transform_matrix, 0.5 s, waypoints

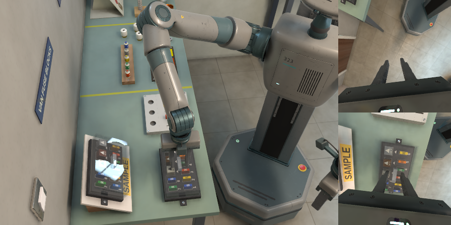R 589 -271 78, 0 0 -100, -57 82 0, 42. L 576 197 218, 0 0 -100, -94 35 0, 42. Camera 1183 17 1174, -55 -31 -77, -48 88 -1
right matrix: -0.821 -0.571 0.000 0.589 -0.571 0.821 0.001 -0.271 -0.001 0.001 -1.000 0.078; gripper: 0.042
left matrix: -0.354 -0.935 -0.002 0.576 -0.935 0.354 0.004 0.197 -0.003 0.003 -1.000 0.218; gripper: 0.042

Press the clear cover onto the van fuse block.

right matrix: -0.820 -0.572 0.000 0.590 -0.572 0.820 0.000 -0.271 0.000 0.000 -1.000 0.145
left matrix: -0.354 -0.935 -0.002 0.577 -0.935 0.354 0.003 0.197 -0.002 0.003 -1.000 0.218
